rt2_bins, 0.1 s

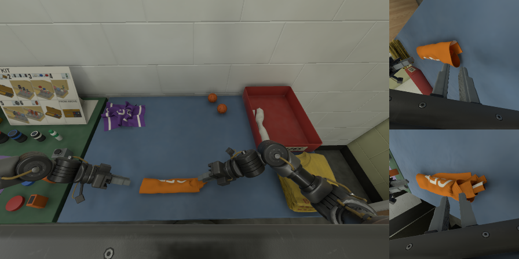R 335 -34 869, -2 73 -69, 1 -69 -73, 18. L 327 276 864, 2 -76 -65, 57 55 -61, 17. Base. Head 0 54. Camera 122 0 1509, 58 0 -81, 0 -100 0

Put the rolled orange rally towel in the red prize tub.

0 127 130 130 126 119 135 193 135 128 132 134 119 119 216 128 128 128 128 128
